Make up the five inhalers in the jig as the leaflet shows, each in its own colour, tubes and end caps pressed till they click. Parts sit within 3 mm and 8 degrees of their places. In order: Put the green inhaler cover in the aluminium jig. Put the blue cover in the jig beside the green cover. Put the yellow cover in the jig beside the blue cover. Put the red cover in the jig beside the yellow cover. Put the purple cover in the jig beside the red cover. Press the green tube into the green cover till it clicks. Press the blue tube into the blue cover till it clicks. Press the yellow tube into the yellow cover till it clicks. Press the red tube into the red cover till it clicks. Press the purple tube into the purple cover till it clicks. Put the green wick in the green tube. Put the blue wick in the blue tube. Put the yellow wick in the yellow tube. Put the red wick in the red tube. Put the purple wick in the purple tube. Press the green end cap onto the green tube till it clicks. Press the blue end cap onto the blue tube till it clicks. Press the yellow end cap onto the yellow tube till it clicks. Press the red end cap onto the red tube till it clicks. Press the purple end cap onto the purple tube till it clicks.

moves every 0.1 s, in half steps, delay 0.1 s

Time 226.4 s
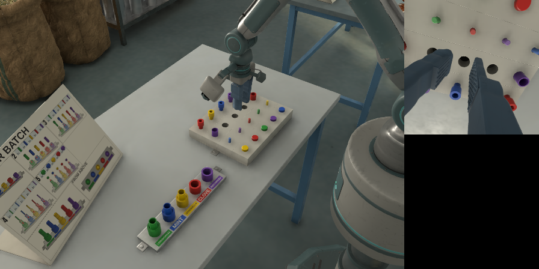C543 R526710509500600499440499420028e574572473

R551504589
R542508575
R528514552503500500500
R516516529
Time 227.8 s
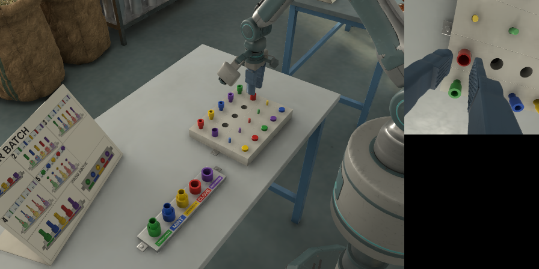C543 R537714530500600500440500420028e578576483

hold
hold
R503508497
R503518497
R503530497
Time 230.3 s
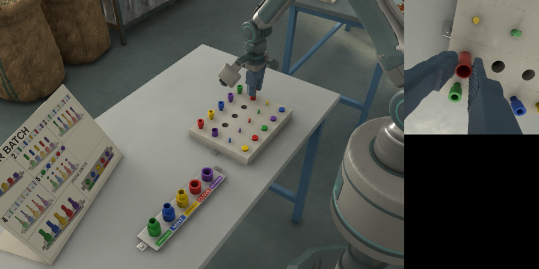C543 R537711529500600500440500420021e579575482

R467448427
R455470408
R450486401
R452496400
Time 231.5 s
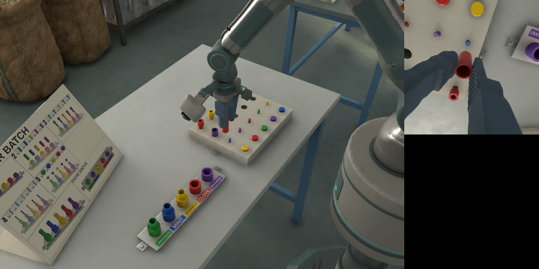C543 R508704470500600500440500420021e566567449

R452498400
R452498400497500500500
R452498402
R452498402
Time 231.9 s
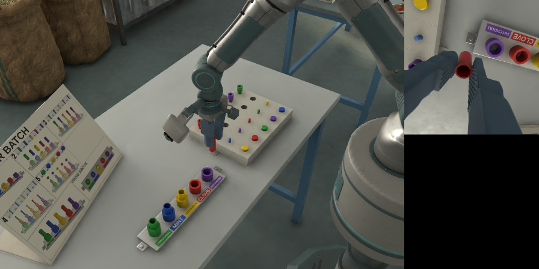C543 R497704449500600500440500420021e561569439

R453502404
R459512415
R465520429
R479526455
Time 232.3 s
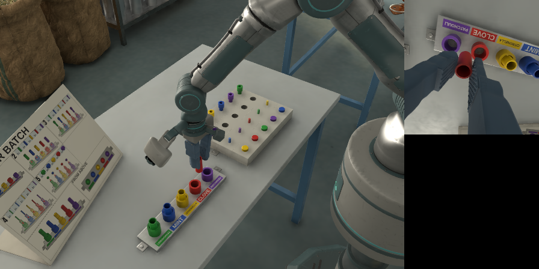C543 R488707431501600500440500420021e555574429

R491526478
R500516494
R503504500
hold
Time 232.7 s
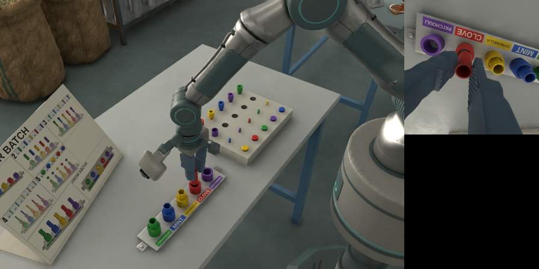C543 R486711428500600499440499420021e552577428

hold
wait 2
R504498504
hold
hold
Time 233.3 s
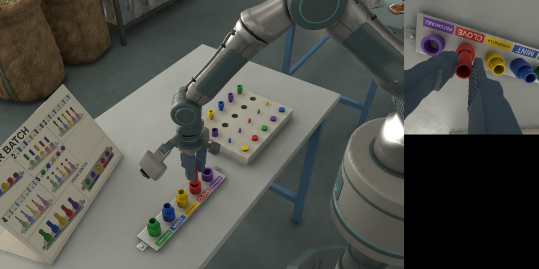C543 R487711428500600499440499420021e552577428

R501496501
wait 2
R503504503
R501512501
R501518501
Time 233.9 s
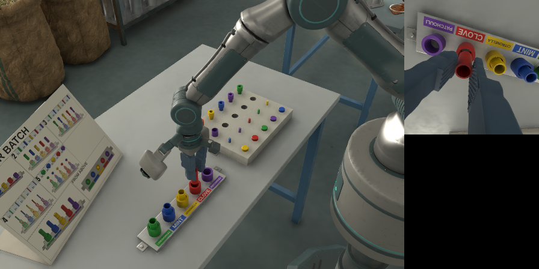C543 R487711428500600499440499420021e552577428

R501518501
R501522501
R503530500
R503526500
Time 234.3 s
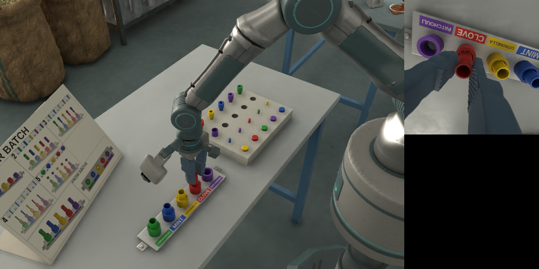C543 R486717428500600499440499420021e549581428

R503516500
hold
hold
R503498503500500500510
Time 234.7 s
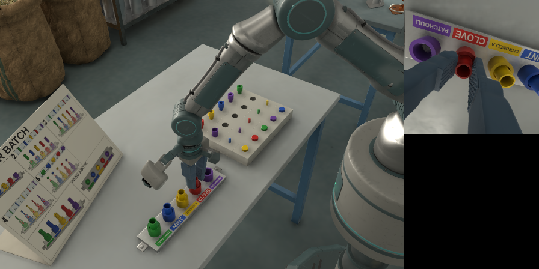C543 R486720428500600499440499420021e548582428

R503498503500500500507
hold
hold
hold
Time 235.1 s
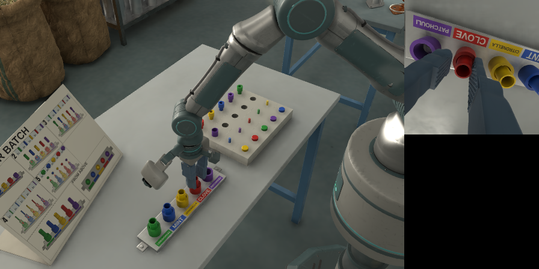C543 R486720428500600499440499420028e548582428

hold
R501476499
R501454501
R508442527
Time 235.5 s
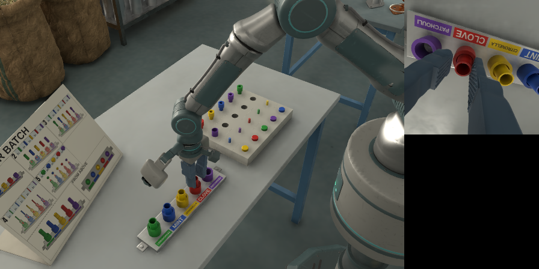C543 R486716428500600499440499420028e550580428

R519448559
R528466587
R533484602
R533496608
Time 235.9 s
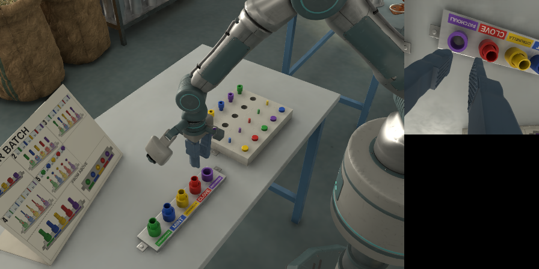C543 R491709444500600499440499420028e556574437

R533500611503500500500
R534502609
R534504607
R531506598
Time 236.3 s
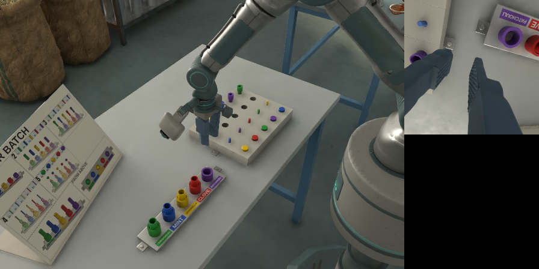C543 R497709465500600499440499420028e558574446

R527510586
R519514559
R512518534
R506510514
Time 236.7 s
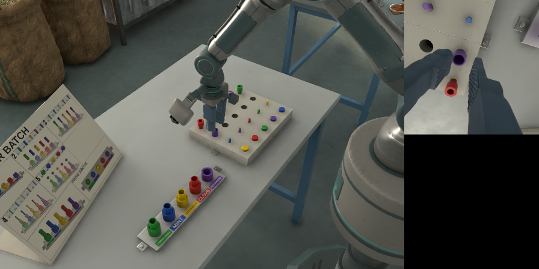C543 R501713481500600499440499420028e559576457

hold
hold
hold
hold
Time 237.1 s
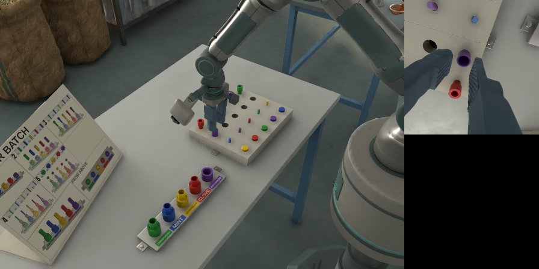C543 R501713482500600500440500420028e559576457

hold
R503498497
R501500496
hold
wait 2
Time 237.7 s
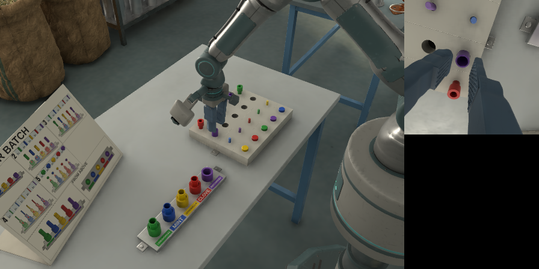C543 R501714481500600500440500420028e559577457

R501508499
R500520500
R501530501
R503534503
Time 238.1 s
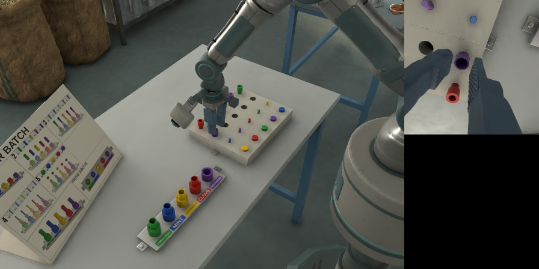C543 R501717481500600500440500420028e558578457

R506526503
R503512503
hold
hold
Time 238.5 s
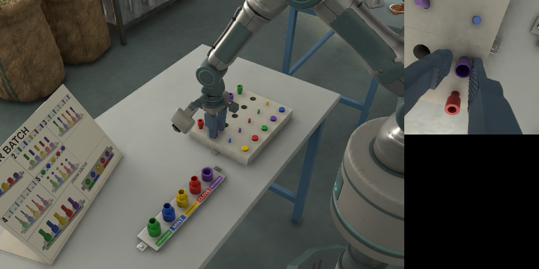C543 R502722482500600500440500420028e555581459

R501498499500500500486
hold
hold
R503496500
hold
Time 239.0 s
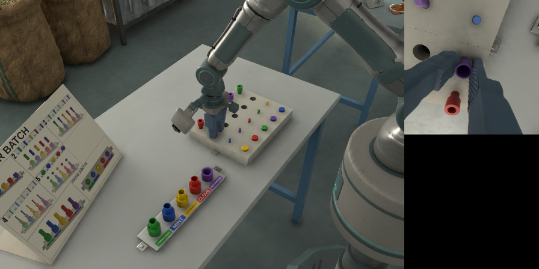C543 R501722482500600500440500420021e555581459

R503496500500500500492
R501498499
hold
hold
R501484499
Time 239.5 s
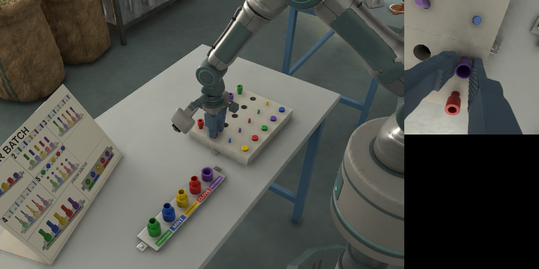C543 R502722482500600500440500420021e555581459

R501468499
R503446497
R501434490
R496442458
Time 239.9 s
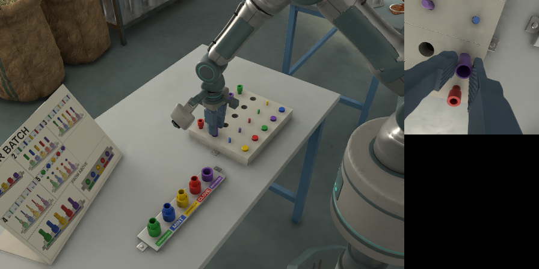C543 R501714482500600500440500420021e560576457

R491462425
R487482406
R486494399
R487500400
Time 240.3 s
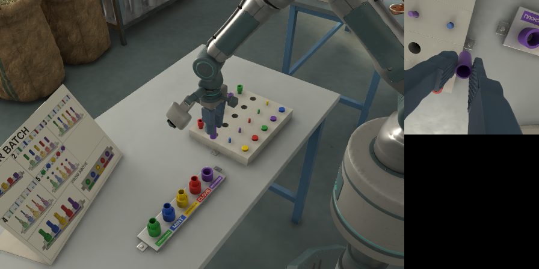C543 R499707466500600500440500420021e560572446

R487502403
R489504410
R491508422496500502500
R494510445
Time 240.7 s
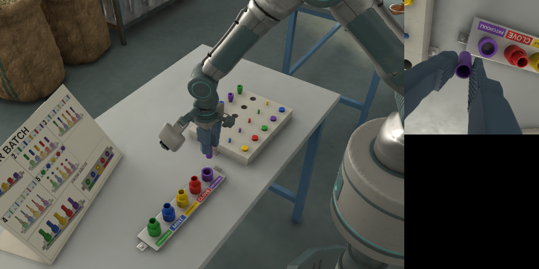C543 R497708448500600500440501420021e558571438

R498512468
R500508486
hold
hold
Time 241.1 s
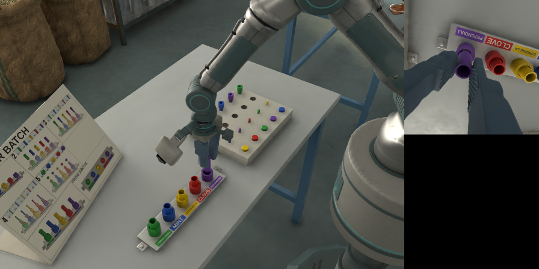C543 R495711440500600499440499420021e556573434

R504496501
hold
R501500501
R500502503499500501500
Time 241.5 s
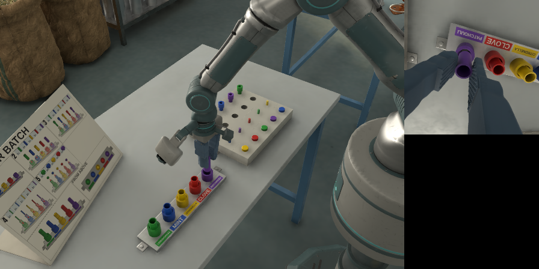C543 R496711440500600499440499420021e556573435

R500504503
R501504501
R503506500
R503506500
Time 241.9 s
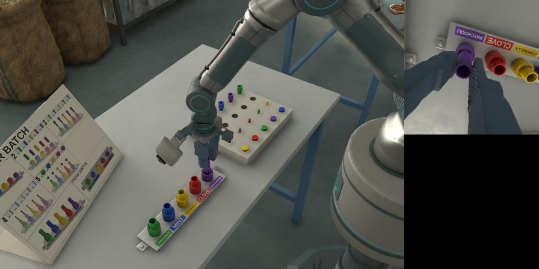C543 R495712440499600498440498420021e556574435

R503510500
R503514500
R503524500
R501530501
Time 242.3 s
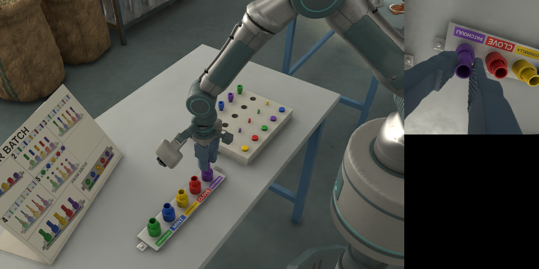C543 R495715440499600498440498420021e554576435

R501526501
R503514500
R503502500
hold
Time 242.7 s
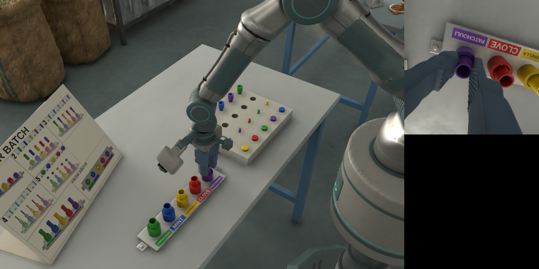C543 R495720440499600498440498420021e552578435

R501498501
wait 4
R503498503
hold
hold
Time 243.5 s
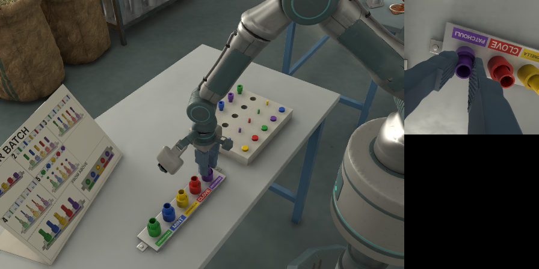C543 R495720440499600498440498420021e552578436

hold
R503498500500500500510
R503498500500500500507
hold
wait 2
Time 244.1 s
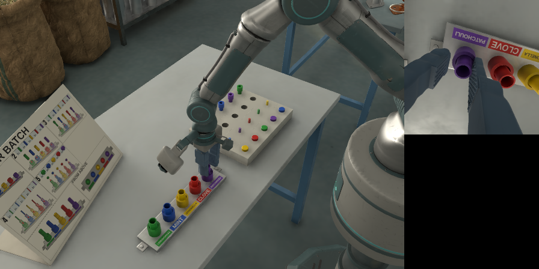C543 R495720440499600498440498420028e551578436

hold
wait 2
R501476499
R501454501
R509440525
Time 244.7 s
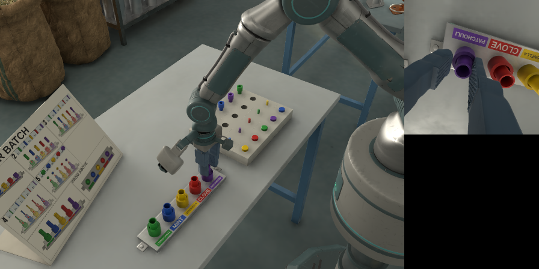C543 R495717440499600498440498420028e554576435

R519442553
R526458583
R533478600
R536492608501500499500
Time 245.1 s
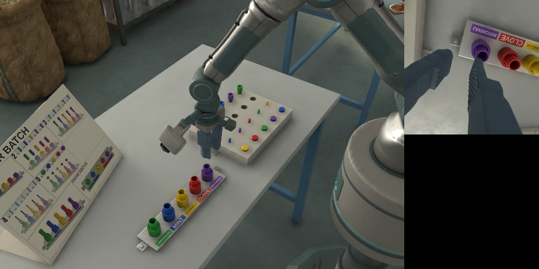C543 R499708453499600498440498420028e561570443

R534496609
R536498608
R537498609
R536498608503500500500
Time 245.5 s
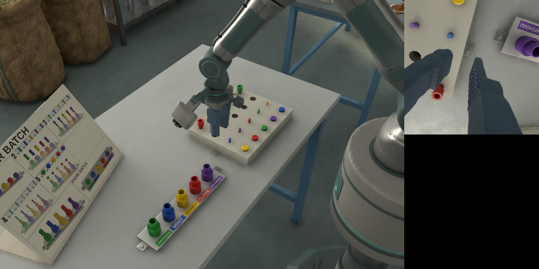C543 R506707476499600498440498420028e565571455

R534498609
R536498608
R536498608
R534498607
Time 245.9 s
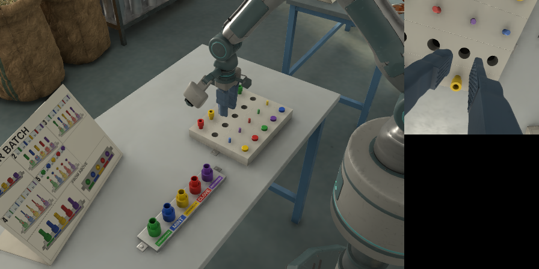C543 R513707499499600498440498420028e569573467

R534498607504500498500
R536498605
R534498604
R531502595
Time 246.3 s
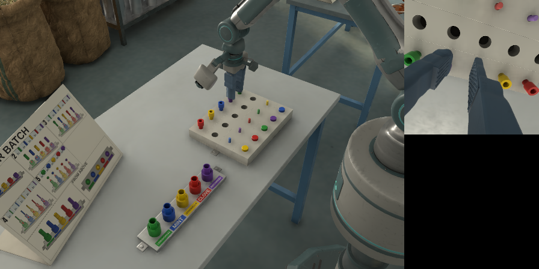C543 R520707522500600499440499420028e572577479

R528508581
R519514556
R511514532
R505508513
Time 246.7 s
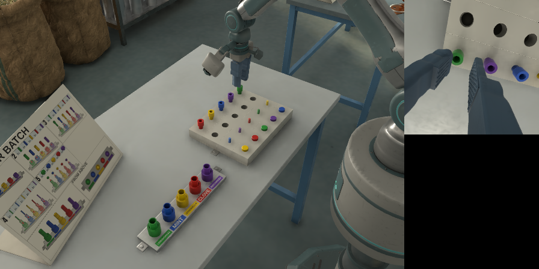C543 R524710538500600499440499420028e574583486

hold
hold
R501498496
hold
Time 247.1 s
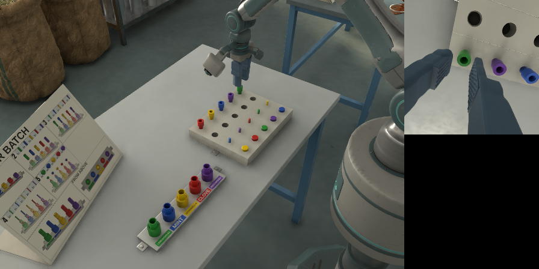C543 R525711539500600500440500420028e574583487

R501502499
R503506497
R503508497
R501506499
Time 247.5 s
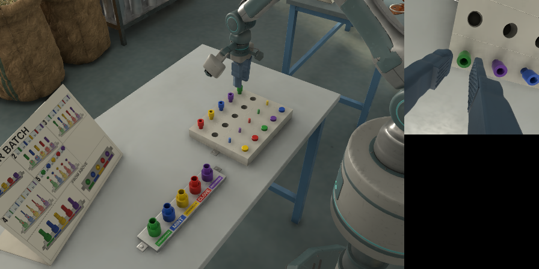C543 R525712539500600500440500420028e573584487

R500504497
R500506497
R503516497
R503524500
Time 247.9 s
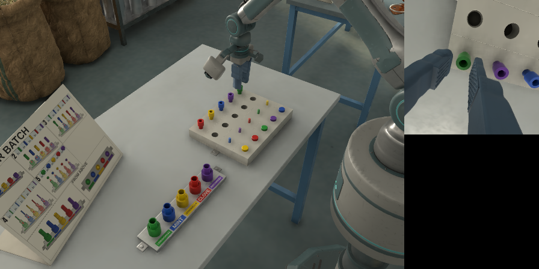C543 R525715539500600500440500420028e573585488

R504518501
R504508501
hold
hold
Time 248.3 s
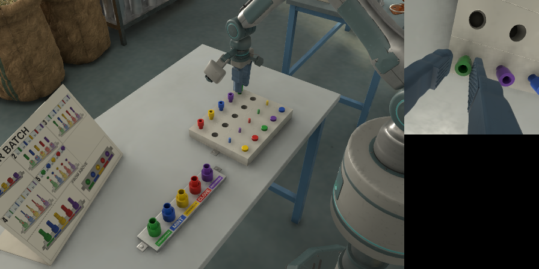C543 R525718539500600499440500420028e572587489

R501498499500500500482
hold
hold
R501498499
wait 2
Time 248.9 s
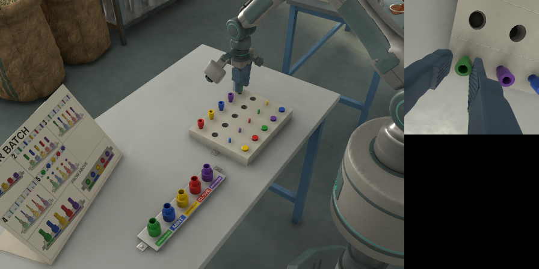C543 R525718539500600499440499420028e572587489

hold
hold
hold
hold
R501482499
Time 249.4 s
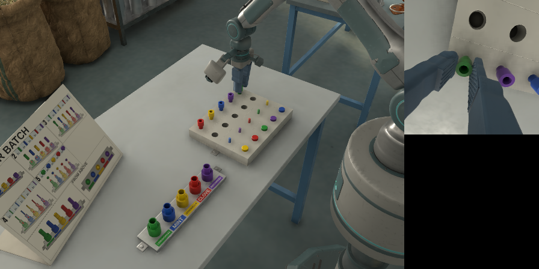C543 R525718539500600499440499420020e572587489

R501464499
R501440496
R498424490
R486422465
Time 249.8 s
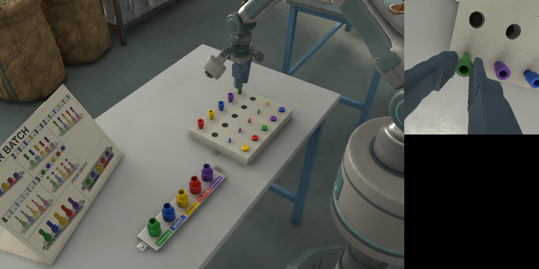C543 R525710539500600500440500420020e575581485

R473434433
R462458412
R458478402
R456492398
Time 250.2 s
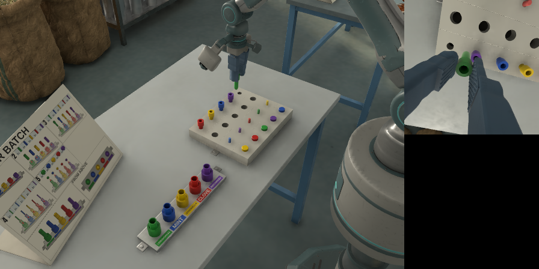C543 R519698525500600500440500420020e574573474

R455496397499500501500
R456498398
R456498398
R456496398
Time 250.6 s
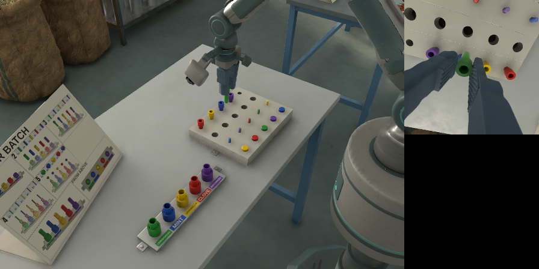C543 R510698504500600500440500420020e569570464

R457496397
R456498398497500503500
R456498398
R456498398
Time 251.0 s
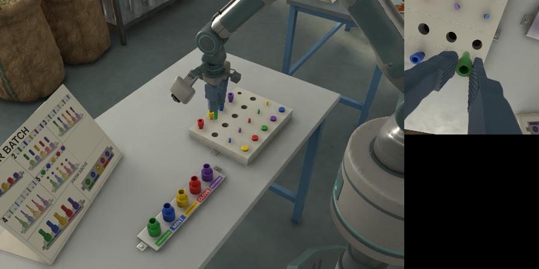C543 R500698483499600500440499420020e565569453

R456498398
R456498398
R456498401
R456498401
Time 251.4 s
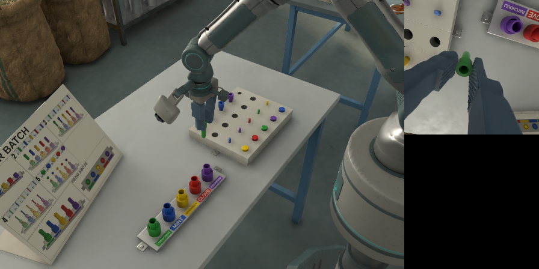C543 R490698461499600500440499420020e560571443

R457498399496500502500
R457496399
R456496401
R456496401
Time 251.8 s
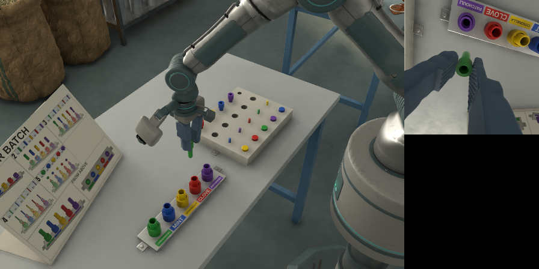C543 R481698440499600499440498420020e555574432

R459498401
R459498401
R458498402
R458498402
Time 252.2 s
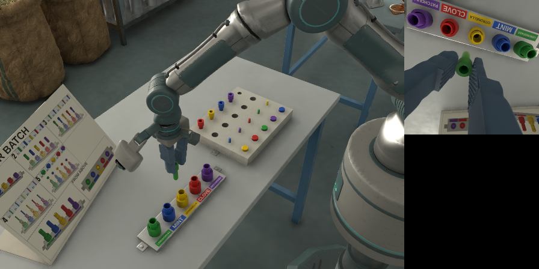C543 R471698418499600499440499420020e550580422

R458498402
R463502411497498503500
R468506423
R479510447
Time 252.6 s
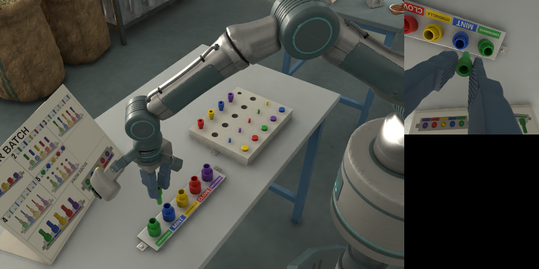C543 R462699398499600498441498419020e545588412

R488512469
R495508487
hold
hold
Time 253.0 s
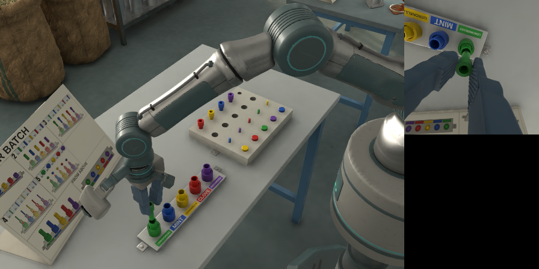C543 R460701392498600498441497419020e543591410

hold
hold
R503504503503500497500
R503508503505502494500
